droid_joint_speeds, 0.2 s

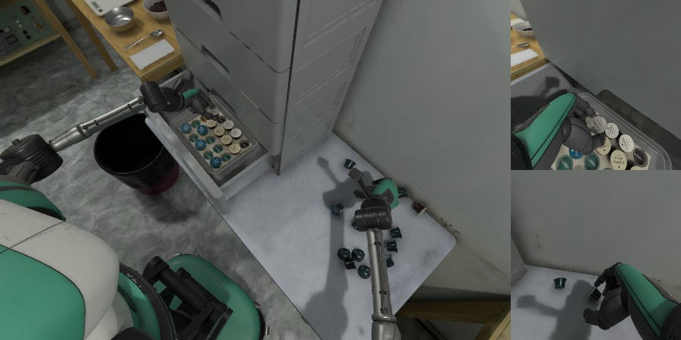R joints 61 52 -65 85 38 -44 80, 663 -265 82, 26 35 -90, 88 -46 7, 30, tips 15 16 124, 15 78 126, 6 43 74, -10 40 66, -21 39 60. L joints 36 53 -32 101 45 -60 88, 593 256 107, 23 -60 -77, -74 -62 26, 13, tips 15 -28 124, 15 -67 125, 6 -45 62, -10 -42 56, -22 -42 51. Torso joints 235. Base. Camera 235 -205 850, 33 28 -90, 60 -80 -3

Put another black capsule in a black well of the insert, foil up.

[0.16, -0.27, -0.05, -0.79, 0.51, 0.10, -0.64, 0.69, 0.000, 0.000, 0.000, 0.000, 0.000, 0.000, 0.000, 0.000, 0.000, 0.000, 0.000, 0.000, 0.000, 0.000, 0.000, 0.06, -0.20, -0.19, -0.23, -0.65, 0.18, -0.02, 1.00, 0.000, 0.000, 0.000, 0.000, 0.000, 0.000, 0.000, 0.000, 0.000, 0.000, 0.000, 0.000, 0.000, 0.000, 0.000, 0.000, 0.000, 0.000, 0.00]
